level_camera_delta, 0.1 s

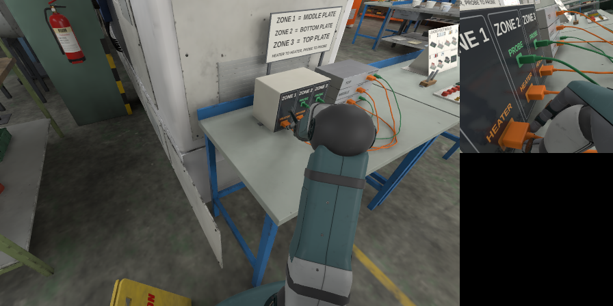R 269 531 772, -41 61 68, 88 7 47, 3, tips 12 36 124, 15 64 126, 7 44 68. Base. Head -15 42. Camera 575, 0 67 74, 100 0 0

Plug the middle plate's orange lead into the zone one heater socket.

R497501501501500500517t503482500i500512500m500499504 B500500501 E501499
